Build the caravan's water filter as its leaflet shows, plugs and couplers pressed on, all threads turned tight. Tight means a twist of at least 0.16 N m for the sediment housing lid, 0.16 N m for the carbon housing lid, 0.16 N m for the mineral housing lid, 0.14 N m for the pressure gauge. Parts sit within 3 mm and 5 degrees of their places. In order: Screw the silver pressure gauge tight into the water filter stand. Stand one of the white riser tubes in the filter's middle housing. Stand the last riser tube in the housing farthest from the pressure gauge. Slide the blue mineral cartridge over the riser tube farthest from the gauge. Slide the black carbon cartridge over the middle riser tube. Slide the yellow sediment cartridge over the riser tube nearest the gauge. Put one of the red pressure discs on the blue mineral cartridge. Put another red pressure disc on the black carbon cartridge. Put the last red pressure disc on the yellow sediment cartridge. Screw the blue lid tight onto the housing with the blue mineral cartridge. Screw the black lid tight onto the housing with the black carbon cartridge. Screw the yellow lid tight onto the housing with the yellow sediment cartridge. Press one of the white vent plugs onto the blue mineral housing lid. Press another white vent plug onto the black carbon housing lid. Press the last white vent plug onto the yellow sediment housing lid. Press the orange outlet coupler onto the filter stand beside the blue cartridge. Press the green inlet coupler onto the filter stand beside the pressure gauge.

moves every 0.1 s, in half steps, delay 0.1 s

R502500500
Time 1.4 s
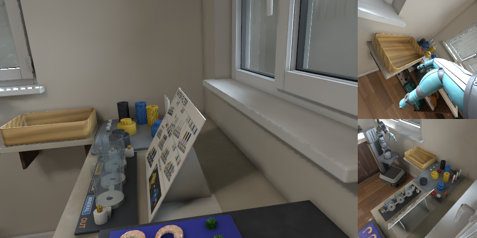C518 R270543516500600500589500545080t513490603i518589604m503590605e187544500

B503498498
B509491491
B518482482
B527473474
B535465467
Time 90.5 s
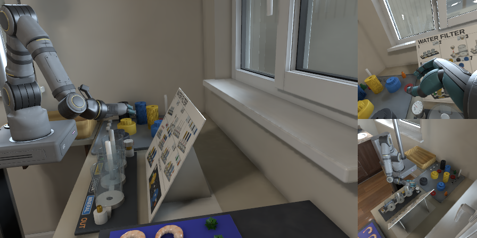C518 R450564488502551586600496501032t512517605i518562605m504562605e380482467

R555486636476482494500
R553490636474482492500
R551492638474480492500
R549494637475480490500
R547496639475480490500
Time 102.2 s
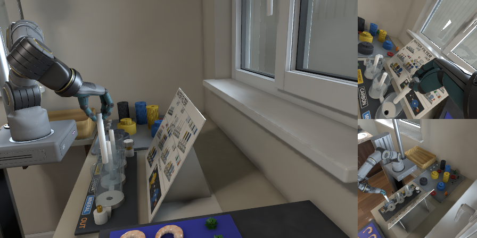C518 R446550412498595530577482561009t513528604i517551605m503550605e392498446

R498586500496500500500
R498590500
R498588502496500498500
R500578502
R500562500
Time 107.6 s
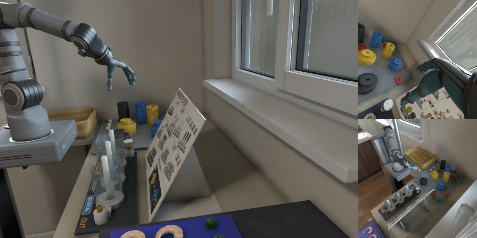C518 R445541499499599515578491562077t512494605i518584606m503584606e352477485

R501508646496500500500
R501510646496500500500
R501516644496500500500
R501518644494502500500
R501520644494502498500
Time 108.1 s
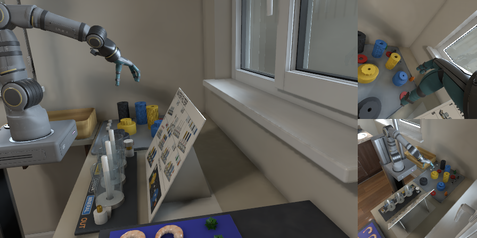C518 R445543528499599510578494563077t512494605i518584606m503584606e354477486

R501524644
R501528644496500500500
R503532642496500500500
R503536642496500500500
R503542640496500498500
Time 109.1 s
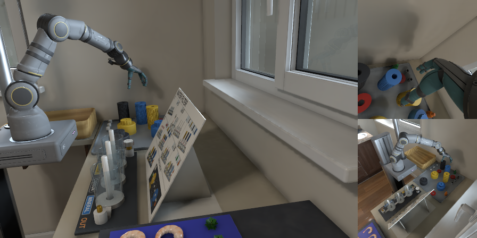C518 R444560590499600502578499562077t512494605i518584606m503584606e390489504

R504570538
R505550516498500498500
R504526502
hold
hold
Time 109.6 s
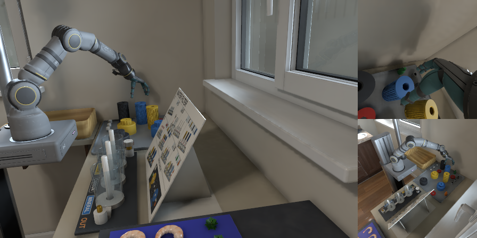C518 R444573600500600500578500562077t512494605i518584606m503584606e394497515

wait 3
R502498496
R502498494
hold
R500498496
hold
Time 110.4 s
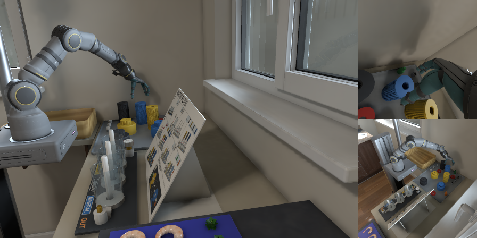C518 R445573599500600500578500562077t512494605i518584606m503584606e394497515

hold
R500514498
R500528498
R500542498
R502542496
R502540496
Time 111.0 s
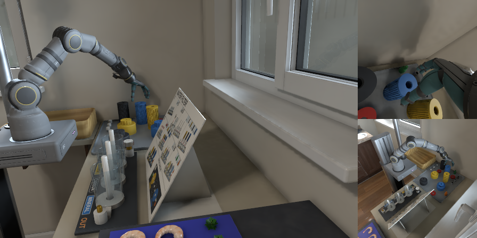C518 R445579599500600500578500562077t512494605i518584606m503584606e395499516

R500534498
R500522498
hold
hold
hold
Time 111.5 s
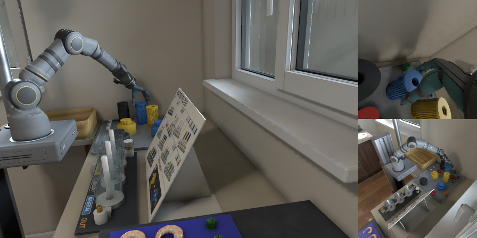C518 R445584599500600500578500562077t512494605i518584606m503584606e395500518

hold
Rt500505500i500495500m500495500
Rt500510500i500490500m500489500
Rt500511500i500490500m500489500
Rt500509499i500491499m500488499
Rt500509500i500491500m500495500
Rt500503500i499500500m500499500
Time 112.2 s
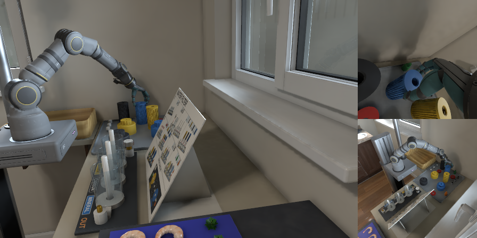C518 R445584599500600500578500562056t513504605i518573606m503573605e395500518

Rt501515499i499495500m500497499
Rt501525497i499487499m500493498
R498482494t501528496i500484498m500491498
R493454486t501528495i500481497m501488498
R486426463i500481498
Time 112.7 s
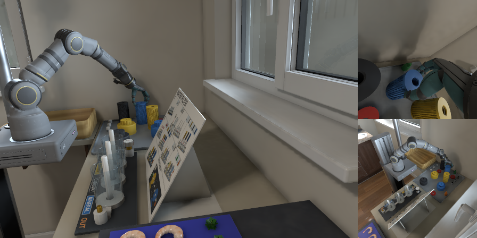C518 R444583599500600500578500562053t513506604i517572605m503572605e394499517

R480408433t502529495
R478404402
R480408380
R482420369
R485428363
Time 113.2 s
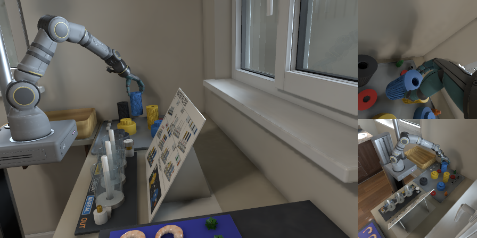C518 R440564581500600501578499562053t513506605i518572605m504572605e383483498

R487436361
R489442357
R491446355
R493448355
R493450355
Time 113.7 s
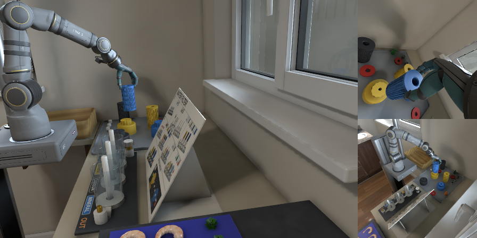C518 R438551550500600500579499562053t513506605i518572605m504572605e358477487

R493452353
R496456351
R496458349
R498462350
R498464350
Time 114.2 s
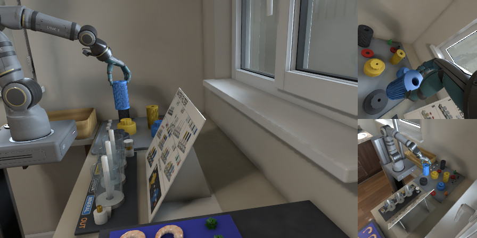C518 R436541519500600501578499562053t513506605i518572605m504572605e342479482

R500466348
R500468348
R502470348
R504474346
R504478346
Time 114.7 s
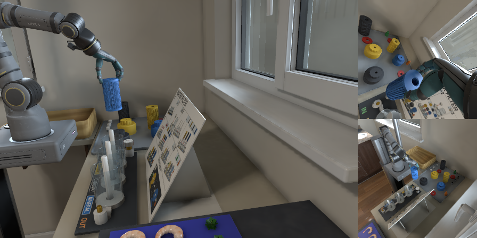C518 R436534486500600501578499562053t513506605i518572605m504572605e341480480

R506482344
R506484344
R508488344
R510492344
R514498347
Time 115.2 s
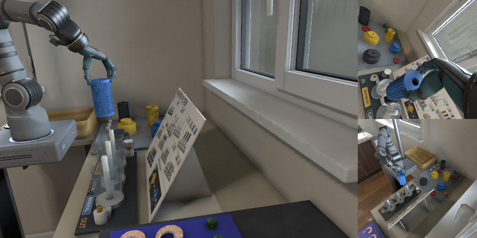C518 R437530452500600501578499562053t513506605i518572605m504572605e357477477

R518506349
R522518351
R527534363
R534550384
R535560416t503529495m499489499
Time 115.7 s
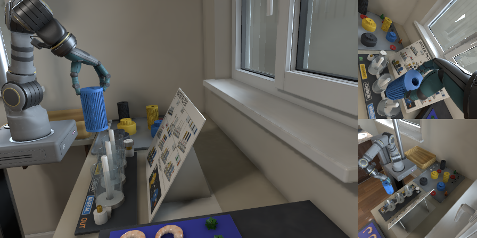C518 R441534420500600501578500562053t513506605i518572605m504572605e386485467

R533558452
R523544481
R512522497
R504508500
hold
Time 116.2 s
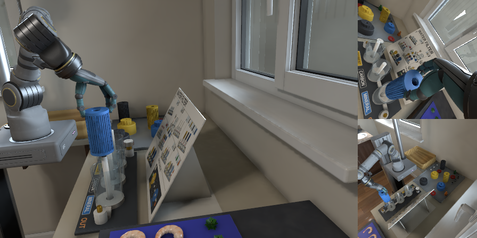C518 R446544412500600500578500562053t514506605i518572605m503572605e393490462

hold
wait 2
R502498502
R502498504
hold
hold
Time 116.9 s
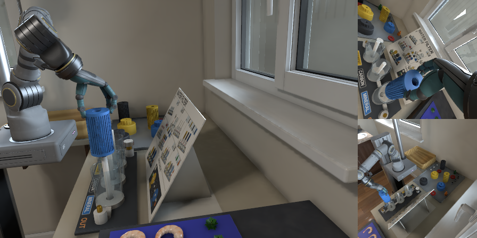C518 R446544412500600500578500562053t514506605i518572605m503572605e392490462

hold
R498508500498500498500t500529495i500482498
R498518500496500498500
R498524500
R500524500
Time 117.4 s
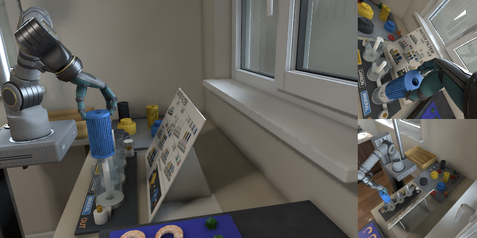C518 R446546412501600499578500562053t512506605i518572605m503572605e392489463

R500534500
R500546500
R500564502
R502576500
R502584500
